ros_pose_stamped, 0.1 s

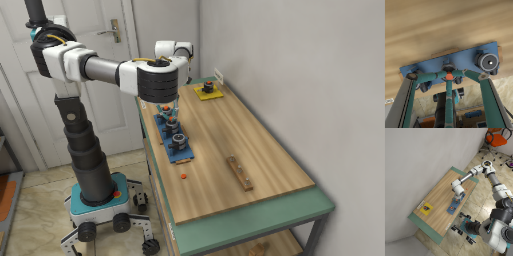R 404 -138 116, 0 0 -100, -71 -70 0, 15, tips 0 -13 199, 13 7 199, -12 8 199. Base. Camera 211 -1129 782, 22 78 -59, 96 -30 -3
pose: {position: {x: 0.4035, y: -0.1376, z: 0.1158}, orientation: {x: -0.923, y: 0.385, z: 0.000, w: 0.002}}
gripper: {position: 0.0151}
thumb: {thumb_x: 0.0000, thumb_y: -0.0126, thumb_z: 0.1991}
index: {index_x: 0.0125, index_y: 0.0074, index_z: 0.1995}
middle: {middle_x: -0.0123, middle_y: 0.0079, middle_z: 0.1992}
base: {forward: 0.0000, left: 0.0000, turn_left: 0.000}

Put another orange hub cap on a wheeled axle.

pose: {position: {x: 0.4038, y: -0.1363, z: 0.1148}, orientation: {x: -0.925, y: 0.380, z: -0.003, w: -0.003}}
gripper: {position: 0.0002}
thumb: {thumb_x: 0.0000, thumb_y: -0.0055, thumb_z: 0.1971}
index: {index_x: 0.0018, index_y: 0.0018, index_z: 0.1955}
middle: {middle_x: -0.0016, middle_y: 0.0032, middle_z: 0.1952}
